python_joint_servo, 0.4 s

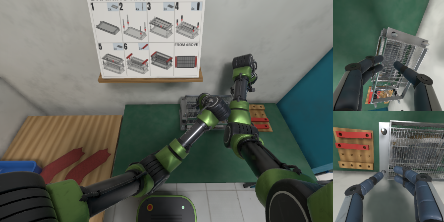R joints 13 40 71 -37 -93 -119, 683 -423 1034, 0 0 -100, -14 99 0, 23, tips 0 -20 146, 12 20 147, -12 20 146. L joints -50 30 84 -46 -81 -127, 563 -177 1032, 26 4 -96, 95 16 26, 22, tips 0 20 145, 12 -19 146, -12 -19 146. Torso joints 694. Base. Head 0 55. Camera 107 -3 1689, 57 0 -82, 0 -100 0
right.servo_j([0.218, 0.698, 1.237, -0.646, -1.629, -2.072])
right.gripper.move(0.023)
right.move_thumb(0.000, -0.020, 0.146)
right.move_index(0.012, 0.020, 0.147)
right.move_middle(-0.012, 0.020, 0.146)
left.servo_j([-0.867, 0.518, 1.461, -0.801, -1.410, -2.212])
left.gripper.move(0.022)
left.move_thumb(0.000, 0.020, 0.145)
left.move_index(0.012, -0.019, 0.146)
left.move_middle(-0.012, -0.019, 0.146)
torso.move(0.694)
base.move(0.000, 0.000, 0.000)
head.move(-0.001, 0.959)

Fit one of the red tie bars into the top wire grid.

right.servo_j([0.219, 0.694, 1.222, -0.645, -1.613, -2.060])
right.gripper.move(0.022)
right.move_thumb(0.000, -0.021, 0.146)
right.move_index(0.012, 0.019, 0.146)
left.servo_j([-0.867, 0.513, 1.447, -0.803, -1.396, -2.198])
torso.move(0.721)
